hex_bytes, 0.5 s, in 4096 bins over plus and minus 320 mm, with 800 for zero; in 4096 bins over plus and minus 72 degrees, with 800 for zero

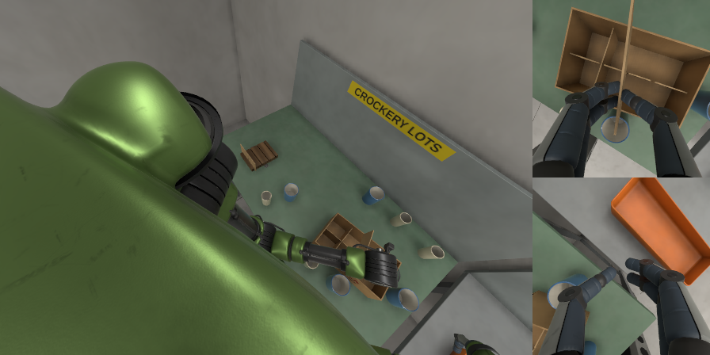R 592 739 -223, 27 95 -17, -15 -13 -98, 13, tips 0 -16 146, 12 14 146, -12 15 146. L 366 733 51, 6 94 33, 86 12 -50, 0, tips 0 6 144, 12 -7 146, -12 -8 146. Base. Camera 921, 0 88 48, 100 0 0

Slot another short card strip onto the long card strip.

800800800800800800E588008008008008008008008008007C08108D57C280F867FFF800800800800800800800800800800800800
